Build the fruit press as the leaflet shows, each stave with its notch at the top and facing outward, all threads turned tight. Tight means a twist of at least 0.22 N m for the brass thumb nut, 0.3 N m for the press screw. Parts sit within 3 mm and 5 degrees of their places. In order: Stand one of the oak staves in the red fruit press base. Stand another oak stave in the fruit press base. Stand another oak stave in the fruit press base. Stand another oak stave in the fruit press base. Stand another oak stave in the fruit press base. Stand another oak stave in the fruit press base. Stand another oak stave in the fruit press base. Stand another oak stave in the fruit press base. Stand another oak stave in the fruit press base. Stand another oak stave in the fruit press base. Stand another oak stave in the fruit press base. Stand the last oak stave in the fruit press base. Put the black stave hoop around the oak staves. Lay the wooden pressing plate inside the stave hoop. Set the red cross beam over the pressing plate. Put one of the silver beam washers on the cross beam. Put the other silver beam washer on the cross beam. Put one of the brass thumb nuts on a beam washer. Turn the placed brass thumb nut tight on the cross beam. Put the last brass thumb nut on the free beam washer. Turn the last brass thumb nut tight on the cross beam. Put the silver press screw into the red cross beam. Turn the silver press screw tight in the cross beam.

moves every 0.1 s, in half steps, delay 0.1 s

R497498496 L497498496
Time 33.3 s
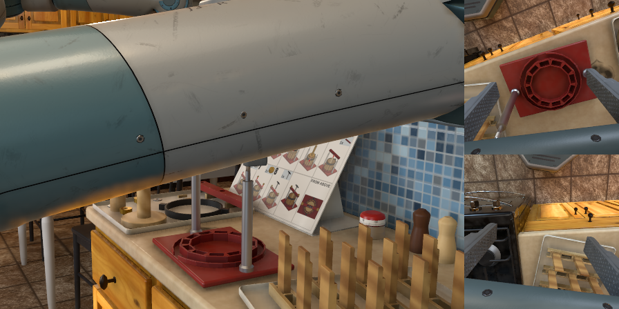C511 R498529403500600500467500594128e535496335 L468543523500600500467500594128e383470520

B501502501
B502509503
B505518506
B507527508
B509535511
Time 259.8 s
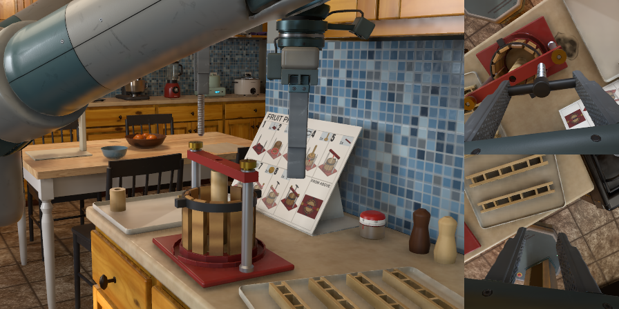C511 R521543438500600500487500401044e508479354 L485522548500600501479499598089e415461591

L559542431500466498500
L532536462500478498500
hold
hold
hold
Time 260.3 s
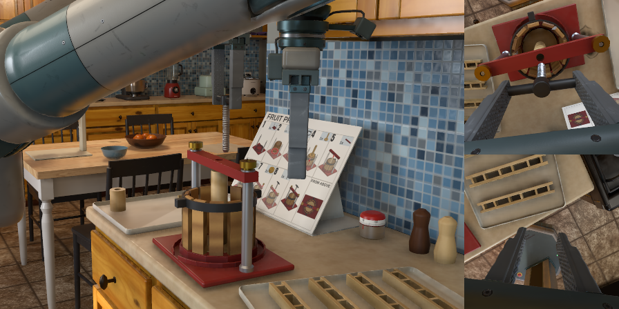C511 R521543438499600500487500401044e508479354 L495529536500600500462500592089e424462584

hold
hold
hold
hold
R495498505 L495498505
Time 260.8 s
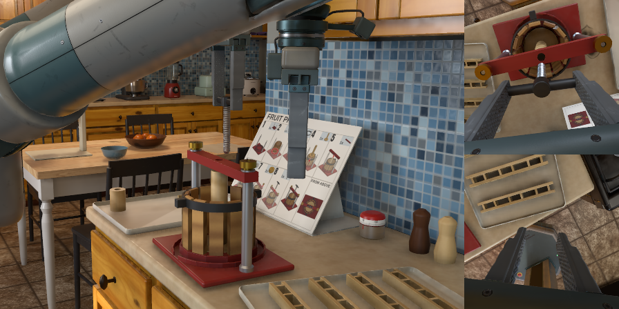C511 R521543438499600500487500401044e508479354 L495529536500600500461500592089e424462584

hold
hold
hold
hold
L481502493
L467508487
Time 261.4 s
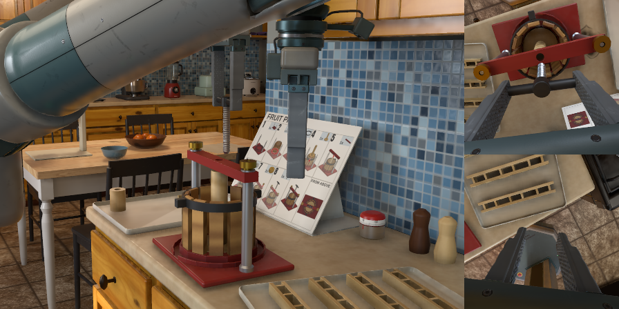C511 R521543439500600500487500401044e508479355 L495529537500600500461500592089e423462584

L468510489
L479512494
L489514498
L496516499
L496514501
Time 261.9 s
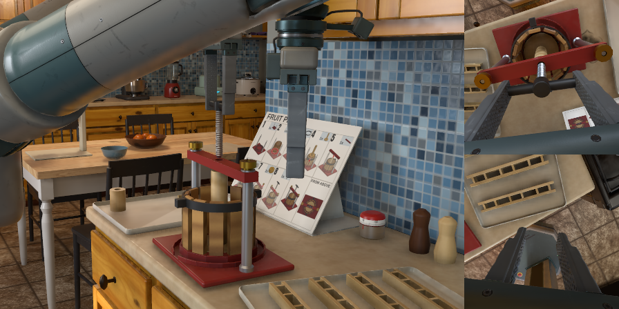C511 R521543439500600500487500401044e508479355 L491532535500600500461500592089e422463586

L496512501500506500500
L494508501500544500500
L494502501500590500500e512532512
L494502501500626500500
L494502501500644500500e517544515
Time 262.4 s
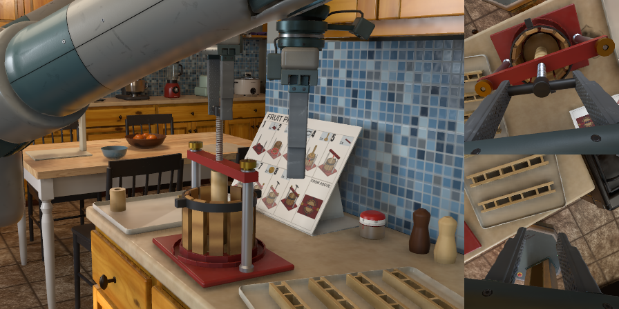C511 R521543439499600500487500401044e508479355 L491534535500600500487500599089e424467588

L494500501500650500500
L494500501500652500500
L494500501500652500500e518546511
L494500501500648500500
L494500501500620500500
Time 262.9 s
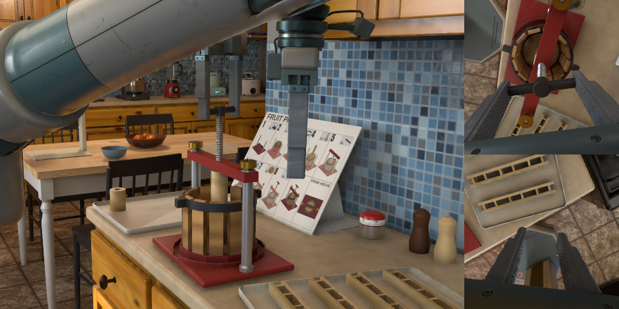C511 R521543439499600500487500401044e508478355 L491534535500600500582500557089e426475590

L496500501500584500500
L496500501500548500500
hold
hold
hold
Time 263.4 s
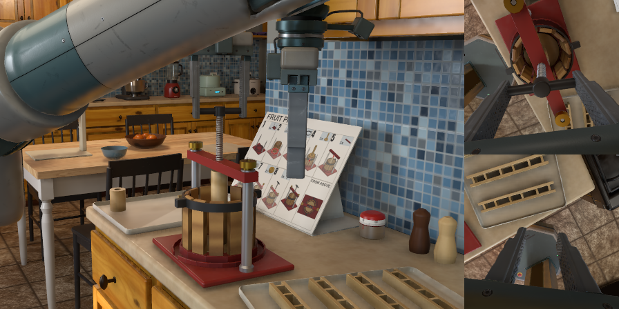C511 R521543439500600500487500401044e508478355 L491534535500600500597500523089e428478591

hold
hold
L494502501500502500526
hold
hold
hold
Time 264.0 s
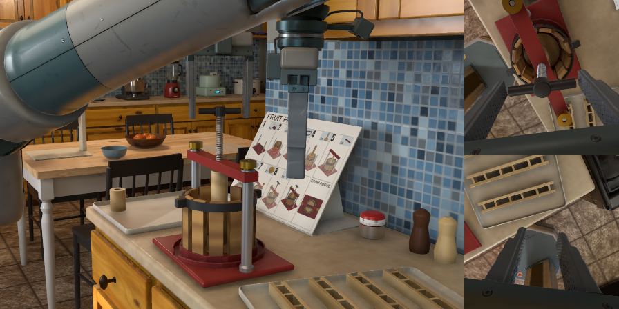C511 R521543439500600500487500401044e508478355 L491534535500600500598500522115e428479591

L492498477e508492488
L481498434500502500500e524486472
L456498408500504500500e521478470
L420498412e504478485
L396498447500506500500e476482512
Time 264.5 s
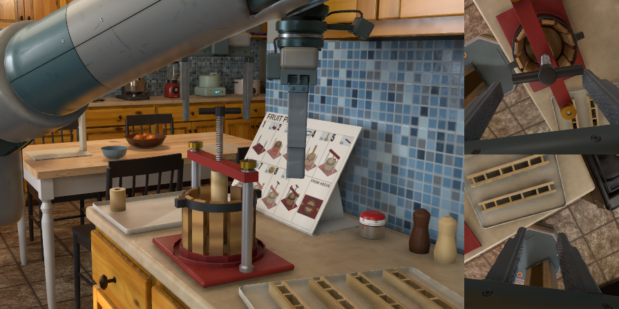C511 R521543439499600500487500401044e508479355 L486534524500600500598500520115e430475588

L385498491
L393498528498506500500
L411498558498506500500
L438500576498506502500
L469500589500506502500
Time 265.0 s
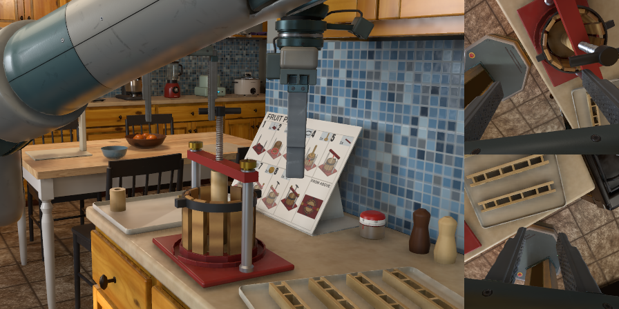C511 R520543439500600500487500401044e508478355 L469534526501600500599499517116e418475597

R498498498 L501500589500506502500
L532500582e476524524
L559500561500504500500e507518503
L577502533500504500500e535510482
L581502498502504500500
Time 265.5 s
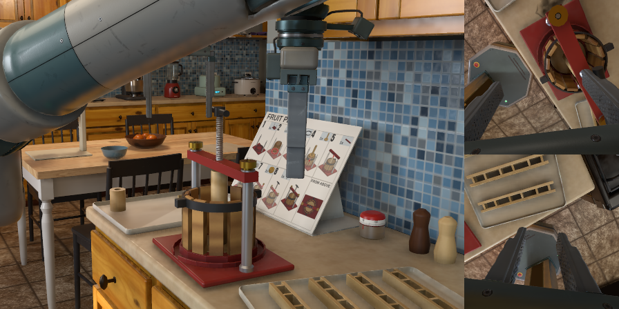C511 R520543439500600500487500401044e508479355 L472534541500600499599500513115e414480601

L575502467502504500500
L554500438502504498500
L525500419502506498500
L490500417500506498500
L457498424500506498500
